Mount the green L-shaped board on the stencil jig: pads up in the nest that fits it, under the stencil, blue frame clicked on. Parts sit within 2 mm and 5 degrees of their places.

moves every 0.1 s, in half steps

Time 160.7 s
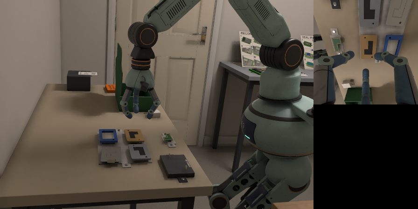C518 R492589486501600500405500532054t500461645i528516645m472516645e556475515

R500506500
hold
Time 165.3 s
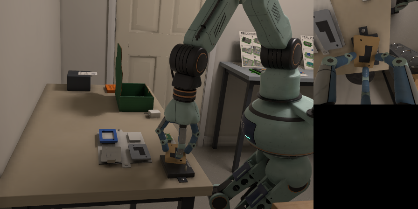C518 R522597439499600500590501457044t500466647i526519646m479512644e565479491

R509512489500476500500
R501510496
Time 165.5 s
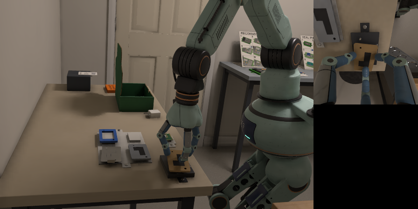C518 R523599438499600500594501467044t500466647i526519646m480511644e566480490

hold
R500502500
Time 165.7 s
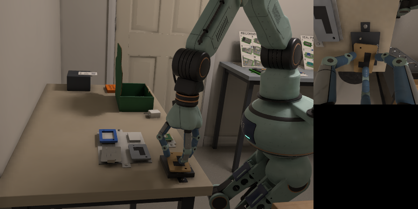C518 R523599437499600500594501467044t500466647i526519646m480511644e565481489

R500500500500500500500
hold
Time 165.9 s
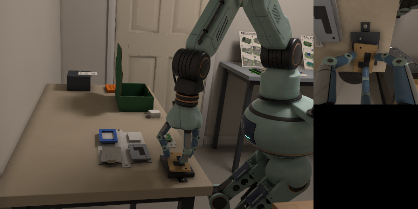C518 R523599437499600500594501467044t500466647i526519646m480511644e565481489

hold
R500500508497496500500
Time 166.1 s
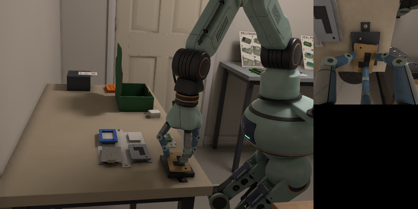C518 R523599437499600500594501467044t500466647i526519646m480511644e565481489

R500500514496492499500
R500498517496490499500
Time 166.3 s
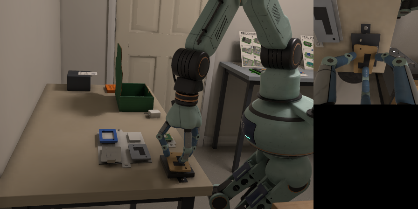C518 R523599439500600498595500470044t500466647i526519646m480511644e565480491

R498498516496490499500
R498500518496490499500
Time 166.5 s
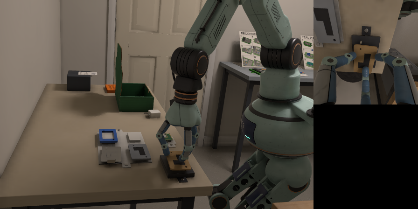C518 R523599441500600497596499474044t500466647i526519646m480511644e565479492

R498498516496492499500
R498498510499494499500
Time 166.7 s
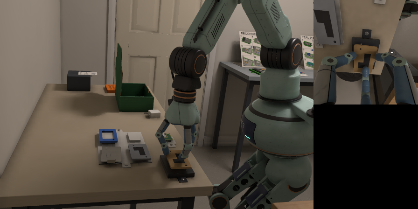C518 R523599442501600495597498477044t500466647i526519646m480511644e565478494

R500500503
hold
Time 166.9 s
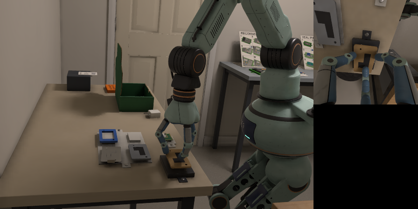C518 R523599443501600495598498478044t500466647i526519646m480511644e565478494

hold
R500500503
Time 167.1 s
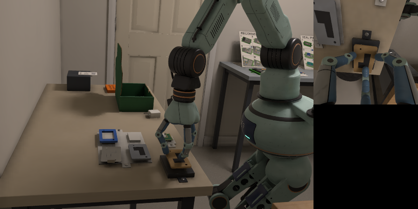C518 R523599443501600495598498478044t500466647i526519646m480511644e565478494

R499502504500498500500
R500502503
